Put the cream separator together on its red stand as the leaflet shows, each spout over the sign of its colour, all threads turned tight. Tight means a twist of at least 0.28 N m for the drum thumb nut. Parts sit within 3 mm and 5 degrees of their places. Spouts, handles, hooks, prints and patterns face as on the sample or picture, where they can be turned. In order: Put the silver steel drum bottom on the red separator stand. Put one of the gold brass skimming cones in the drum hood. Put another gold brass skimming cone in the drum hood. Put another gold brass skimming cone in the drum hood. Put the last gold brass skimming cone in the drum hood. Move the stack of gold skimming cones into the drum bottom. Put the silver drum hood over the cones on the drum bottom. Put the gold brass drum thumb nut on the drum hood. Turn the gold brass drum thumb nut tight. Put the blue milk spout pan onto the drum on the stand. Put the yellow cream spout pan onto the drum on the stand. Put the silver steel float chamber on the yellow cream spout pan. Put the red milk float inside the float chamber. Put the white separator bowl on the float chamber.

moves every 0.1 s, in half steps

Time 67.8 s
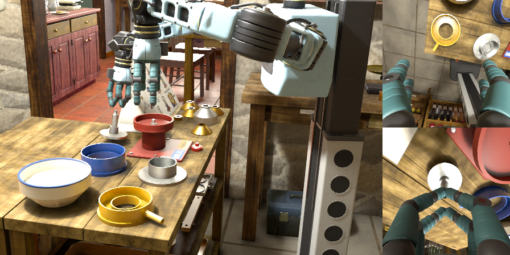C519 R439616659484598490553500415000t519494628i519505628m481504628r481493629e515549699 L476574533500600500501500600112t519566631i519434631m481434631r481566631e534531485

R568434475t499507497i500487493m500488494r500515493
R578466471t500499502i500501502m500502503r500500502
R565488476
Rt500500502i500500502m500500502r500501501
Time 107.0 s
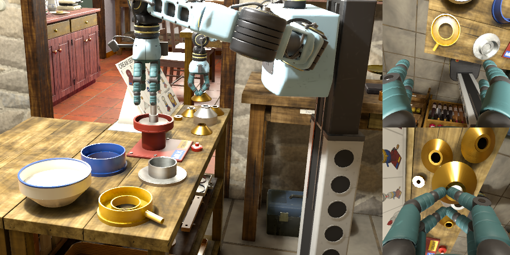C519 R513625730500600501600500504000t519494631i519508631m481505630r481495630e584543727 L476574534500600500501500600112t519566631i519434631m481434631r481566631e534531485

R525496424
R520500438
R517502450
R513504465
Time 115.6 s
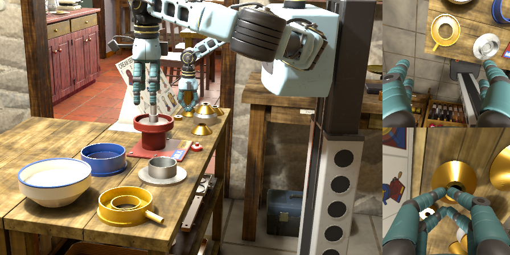C519 R501646744500600500600500504000t519493630i519507631m481506630r481496631e565550728 L476574534500600500501500600112t519566631i519434631m481434631r481566631e534531485

R505448496
R507430490
R511418481
R518414471
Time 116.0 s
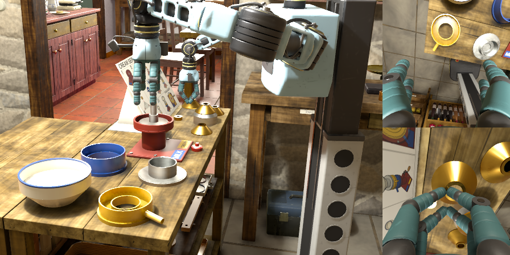C519 R502635742500600500600500504000t519493630i519507631m481506630r481496631e570547728 L476574534500600500501500600112t519566631i519434631m481434631r481566631e534531485

R526422457e554484500
R534432446e558488498
R542448432e555490496
R547464423e552490493
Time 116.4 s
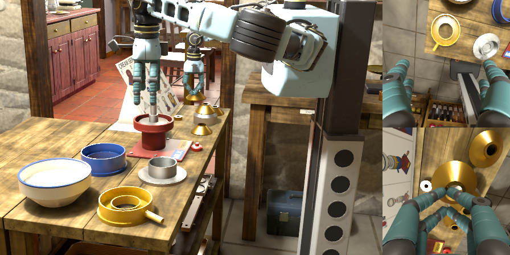C519 R508625734499600501600501504000t519493630i519507631m481506630r481496631e579545728 L476573534500600500501500600112t519566631i519434631m481434631r481566631e534531485

R548480421e548488493
R545492424e538492493
R538498434e529494494
R532502446
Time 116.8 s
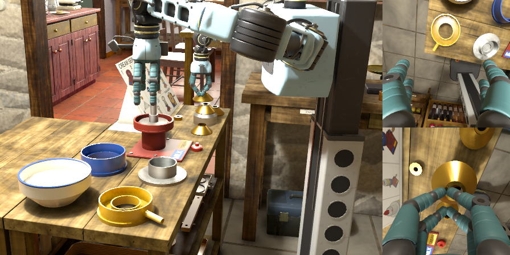C519 R514624722499600501600501504000t519493630i519507631m481506630r481496631e586543726 L476574533500600500501500600112t519566631i519434631m481434631r481566631e534531485

R523502462
hold
hold
R502498497500498500500
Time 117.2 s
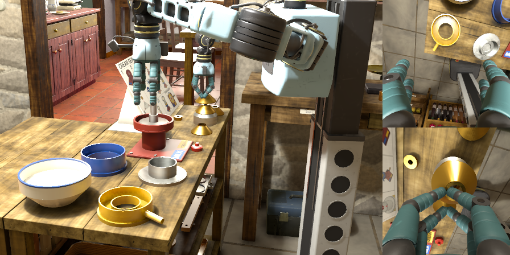C519 R516624719500600500600500504000t519493630i519507631m481506630r481496631e588543726 L476574533500600500501500600112t519566631i519434631m481434631r481566631e534531485

hold
hold
R504502498500500503500
R506510499
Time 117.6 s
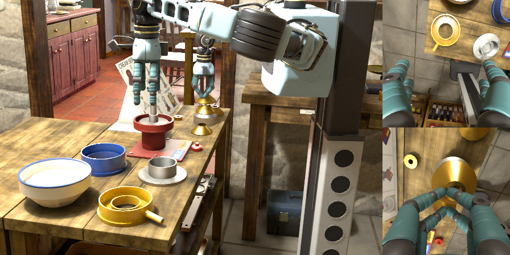C519 R516624719499600500600501504000t519493630i519507631m481506630r481496631e588543726 L476574533500600500501500600112t519566631i519434631m481434631r481566631e534531485

R506522499499500504500
R504530498
R503532500
R503528500t500516492i500471481
